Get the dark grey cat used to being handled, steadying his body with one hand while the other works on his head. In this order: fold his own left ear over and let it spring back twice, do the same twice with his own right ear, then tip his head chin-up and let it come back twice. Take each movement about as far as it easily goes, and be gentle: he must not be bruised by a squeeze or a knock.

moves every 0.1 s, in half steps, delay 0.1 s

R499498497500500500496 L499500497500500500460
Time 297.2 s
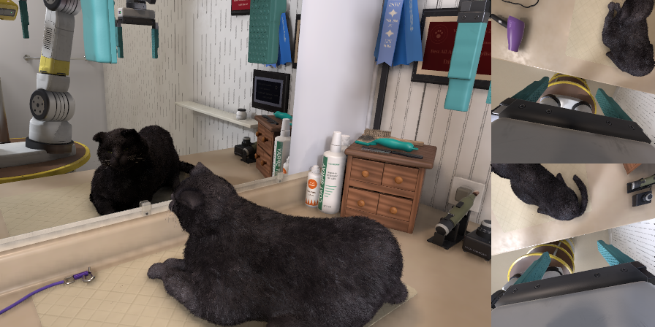C518 R575516367500600500580500560110e592468283 L492503313500600500580500560110e504468233

R493508503500496500500 L498508506504500498460
R485524512500488500500 L494520520511502495460
R474544521500478500500 L487536540518504491500
R461562529502470501500 L483550556526504486460
R456570533502468501500 L481558564530504484460
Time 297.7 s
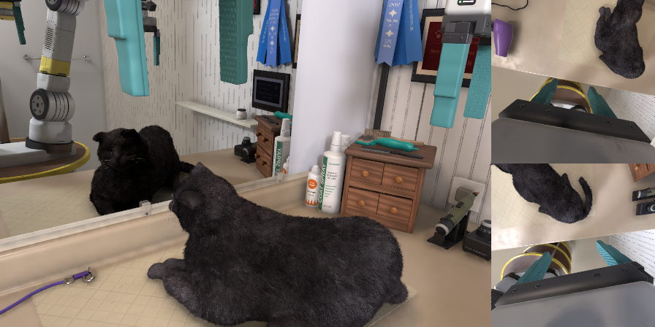C518 R571524371500600499572500570106e591469286 L490510320505599509581490558070e503468232

R456572536500466500500 L479560566532504485460
R456572536500466500500 L479560566532504485460
R456572536502466501500 L481560567530504484460
R456570536502466501500 L480560569532504485500
R456570536502466501500 L480560569532504485500
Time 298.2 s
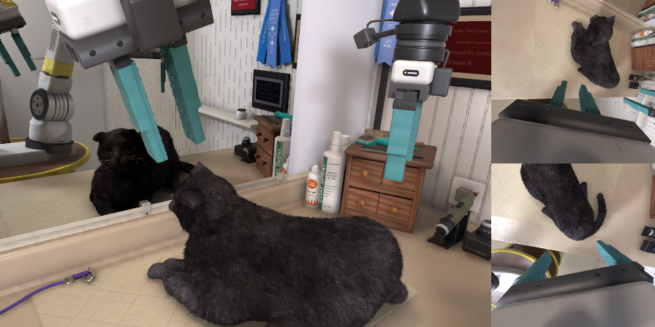C518 R558544382500600499546501589106e586471297 L484527340521591535580463548030e500469232

R458568534502468501500 L481560567532504485500
R463560530502472501500 L481560567533504484500
R473548523502478501500 L479560566533504484500
R480534515502484501500 L479560566532504485500
R487518508502490501500 L481560567530504484500
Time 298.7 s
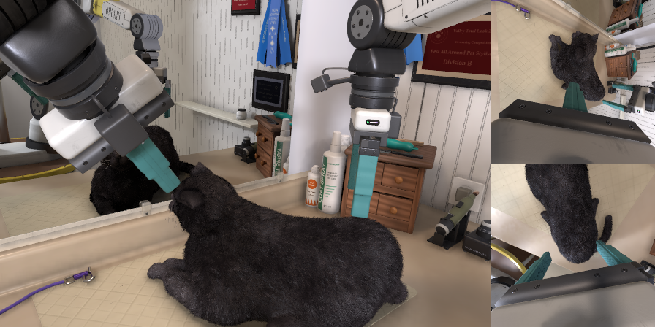C518 R548561391500600499521501598106e581475310 L479544359535574558574440531000e494472241

R496506502 L480560569530504484500
L481558564529504486500
L483550556528504487500
L489540545522502489500
L492528533517500492500
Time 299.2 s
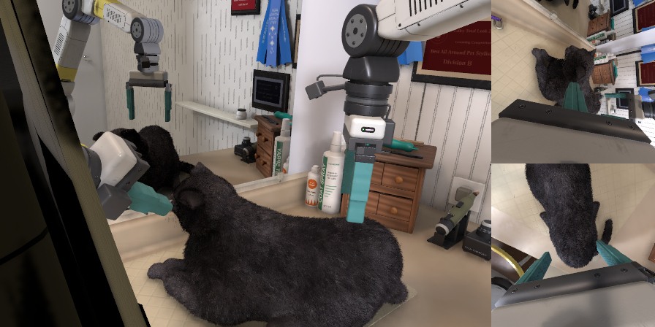C518 R547562392499600500518500598106e581476311 L474559376547552572566425511000e479481256

L497516519511500495500
R499498497
R499498497 L501498498503500499500
hold
hold
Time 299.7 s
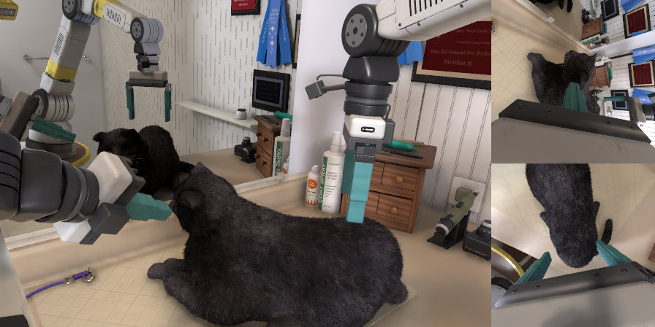C518 R547562391499600500518500598106e581476311 L473562380548545575563423506000e473486260

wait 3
R501496496 L501498496
hold
L502498497
hold
hold
R503514499 L506504502
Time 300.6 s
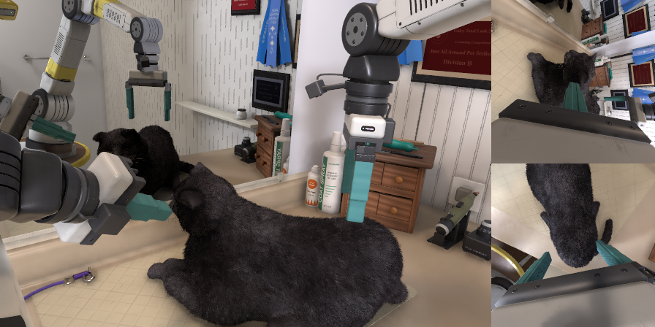C518 R547562391499600500518500598106e581476311 L473562380548545575563423506000e473486260

R504530501500500500497 L514512505
R504540501 L522520510
R503542499 L526526515
R501536498 L526524515
R499528497501498498497 L525518512
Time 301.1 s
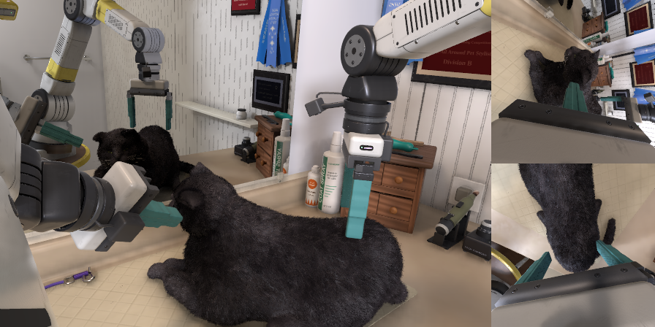C518 R548570392499600500518500598104e580477313 L477567383548545575563423506000e473488263

R501520496 L524512511
R499514497500500500497 L520506509
L517502507
R499500497500500500497 L511500505
hold
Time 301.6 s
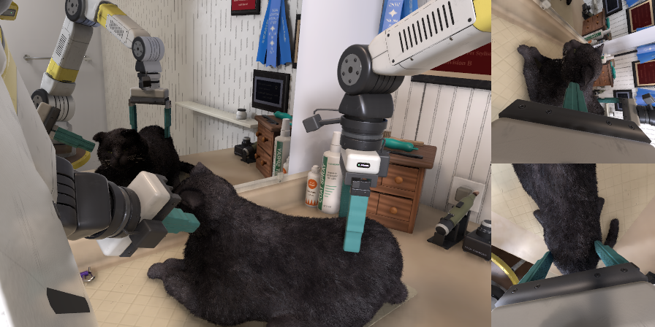C518 R548576392500600500517500598098e580478315 L483570386548545575563423506000e473489266

R501500496
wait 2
L501492503
L500484510
L497476505
L493470496
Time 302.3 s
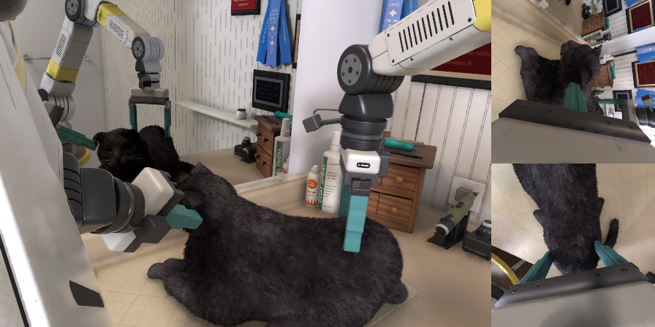C518 R548576392500600500517500599097e580478315 L484569388548545575563423506000e474489267

L496468495
L502470501
L505474503
L506480502
hold
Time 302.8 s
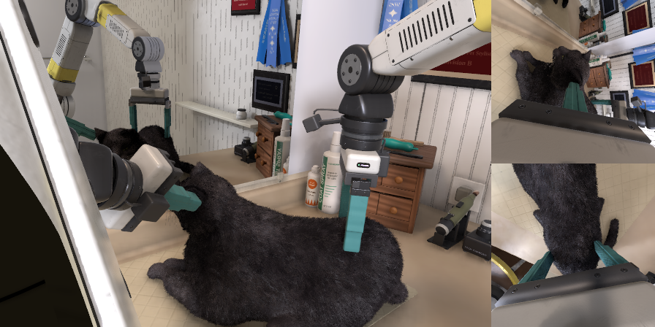C518 R548576392500600500517500599097e580478315 L483561389548545575563423506000e476487265

L502490497
L500484486
L501480474
L500502468e505492489
L496528473
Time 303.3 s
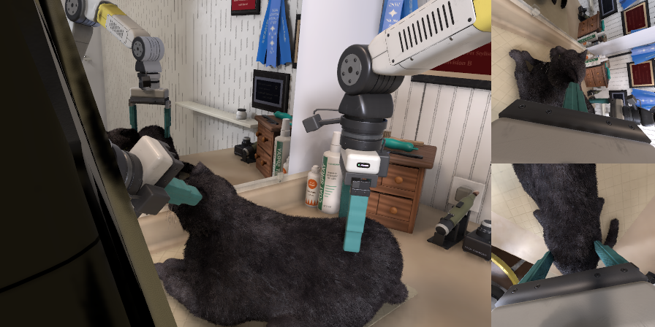C518 R548576392500600500517500599097e580478315 L484558386548546575564423506000e477485262

L501550491
L505560506
L504542512
L500514514
L499494516
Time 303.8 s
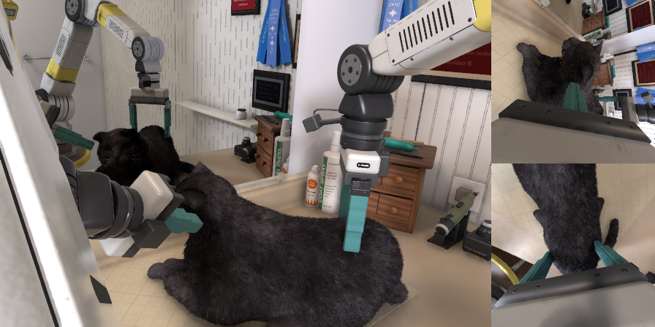C518 R548576392500600500517500599097e580478315 L484570385548545575563423506000e474488265

L498484513
L495476504
L493470496
L498468496
L503470499
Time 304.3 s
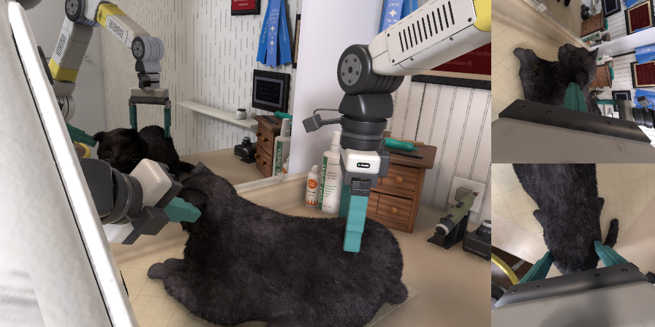C518 R548576392500600500517500599097e580478315 L483566388548545575563423506000e475488266

L505476503
L505480503
L504488501
hold
hold
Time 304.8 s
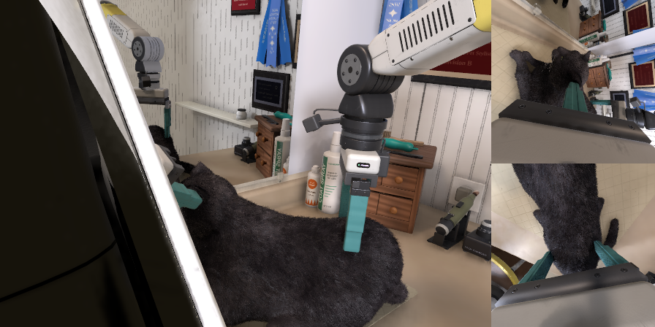C518 R548576392500600500517500599097e580478315 L484561389548546575563423507000e477486265

L501484484
L501474474
L493470488506504502500
L484474513510510507500
L477474538515516510500
